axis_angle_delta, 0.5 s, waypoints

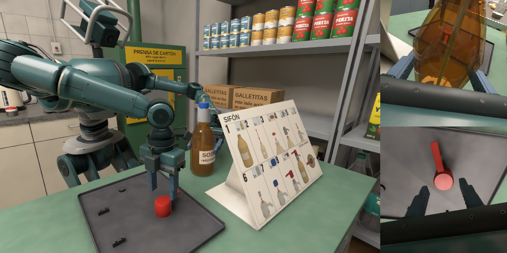R 526 -260 74, -1 1 -100, 100 -9 -1, 58. L 532 -12 98, 4 -97 -25, -100 -4 -1, 92. Base. Camera 783 -618 382, -43 86 -29, 89 45 1

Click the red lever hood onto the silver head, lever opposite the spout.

right position: -0.1 0.0 -4.5; rotation: 0.18 -0.68 0.71 0.7
left position: 0.0 0.0 0.0; rotation: -0.69 -0.72 0.01 0.2; gripper: 8.2
base: 0.0 0.0 0.0
